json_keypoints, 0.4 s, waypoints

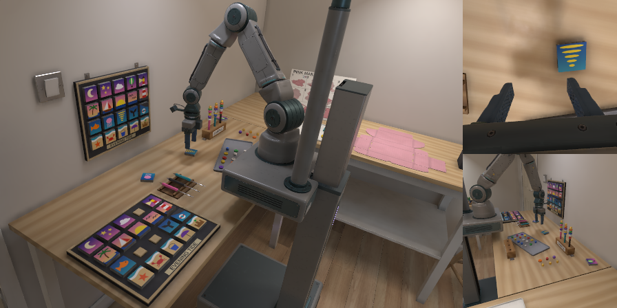R 467 -16 890, 0 0 -100, 27 -96 0, 70. Base. Camera -259 1006 1536, 40 -78 -48, -86 -50 9
{"arm": {"points": [467.7, -16.0, 1010.5, 455.2, 27.9, 890.6, 479.7, -59.1, 890.3]}, "base": [0.0, 0.0, 0.000]}

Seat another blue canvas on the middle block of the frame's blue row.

{"arm": {"points": [497.4, -64.4, 969.8, 484.4, -21.3, 849.8, 511.9, -107.4, 849.9]}}
